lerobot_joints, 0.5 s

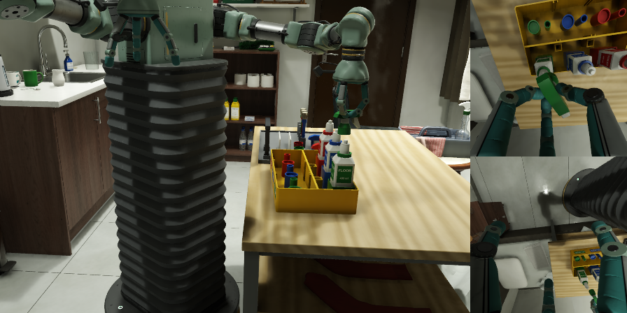R joints 112 71 -82 125 -120 140 95, 339 -346 437, 0 0 -100, 0 100 0, 142, tips 0 -82 147, 71 41 147, -71 41 147. L joints 81 19 -70 65 -150 127 149, 616 143 275, -1 0 -100, -88 48 1, 15, tips 0 21 146, 9 -9 142, -8 -9 142. Torso joints 489. Base. Camera 1130 -933 525, -62 72 -31, 75 66 1
{"right_j1.pos": 112.2, "right_j2.pos": 70.7, "right_j3.pos": -81.7, "right_j4.pos": 125.2, "right_j5.pos": -120.3, "right_j6.pos": 140.0, "right_j7.pos": 95.0, "right_grip.pos": 100, "right_thumb_x.pos": 0.0, "right_thumb_y.pos": -81.8, "right_thumb_z.pos": 146.7, "right_index_x.pos": 70.7, "right_index_y.pos": 40.8, "right_index_z.pos": 146.7, "right_middle_x.pos": -70.7, "right_middle_y.pos": 40.8, "right_middle_z.pos": 146.7, "left_j1.pos": 81.0, "left_j2.pos": 19.1, "left_j3.pos": -70.4, "left_j4.pos": 64.9, "left_j5.pos": -149.7, "left_j6.pos": 126.7, "left_j7.pos": 149.3, "left_grip.pos": 11, "left_thumb_x.pos": 0.0, "left_thumb_y.pos": 21.4, "left_thumb_z.pos": 146.1, "left_index_x.pos": 8.9, "left_index_y.pos": -9.3, "left_index_z.pos": 142.0, "left_middle_x.pos": -8.2, "left_middle_y.pos": -9.3, "left_middle_z.pos": 142.4, "t1.pos": 489.1, "forward.pos": 0.0, "left.pos": 0.0, "turn_left.pos": 0.0}

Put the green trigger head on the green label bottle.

{"right_j1.pos": 112.1, "right_j2.pos": 70.7, "right_j3.pos": -81.7, "right_j4.pos": 125.2, "right_j5.pos": -120.3, "right_j6.pos": 139.9, "right_j7.pos": 95.1, "right_grip.pos": 100, "right_thumb_x.pos": 0.0, "right_thumb_y.pos": -81.8, "right_thumb_z.pos": 146.7, "right_index_x.pos": 70.7, "right_index_y.pos": 40.8, "right_index_z.pos": 146.8, "right_middle_x.pos": -70.7, "right_middle_y.pos": 40.8, "right_middle_z.pos": 146.8, "left_j1.pos": 82.4, "left_j2.pos": 15.7, "left_j3.pos": -72.3, "left_j4.pos": 59.1, "left_j5.pos": -147.3, "left_j6.pos": 123.2, "left_j7.pos": 150.6, "left_grip.pos": 0, "left_thumb_x.pos": 0.0, "left_thumb_y.pos": 6.1, "left_thumb_z.pos": 139.7, "left_index_x.pos": 2.4, "left_index_y.pos": -1.0, "left_index_z.pos": 136.8, "left_middle_x.pos": -2.2, "left_middle_y.pos": -0.4, "left_middle_z.pos": 137.3, "t1.pos": 489.3, "forward.pos": 0.2, "left.pos": -0.1, "turn_left.pos": 0.0}
